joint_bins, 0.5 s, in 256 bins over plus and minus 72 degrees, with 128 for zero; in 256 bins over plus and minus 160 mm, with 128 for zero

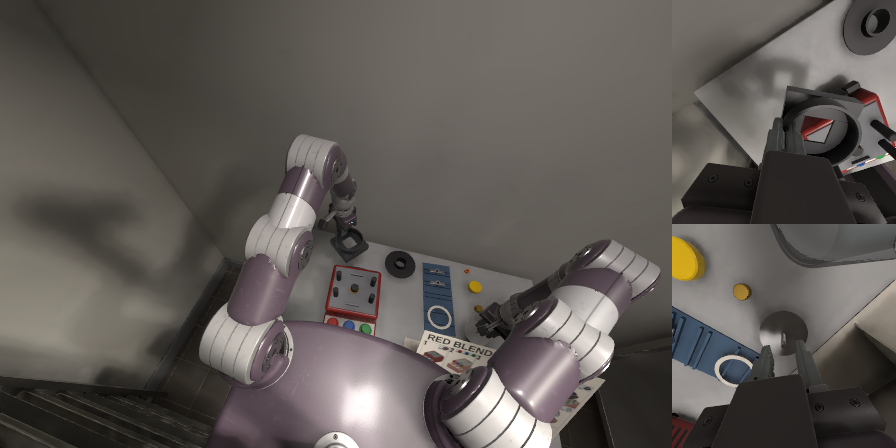R joints 35 79 -8 107 56 0 -52, 360 -398 81, 2 -1 -100, -63 -78 0, 32. L joints -6 64 -9 95 0 29 -33, 518 142 215, 1 0 -100, -63 -78 -1, 6. Torso joints 906. Base. Camera 15 19 972, 56 16 -81, 28 -96 0

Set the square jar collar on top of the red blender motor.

128 128 128 128 128 128 128 86 105 106 139 162 128 105 89 0 128 128 128 128
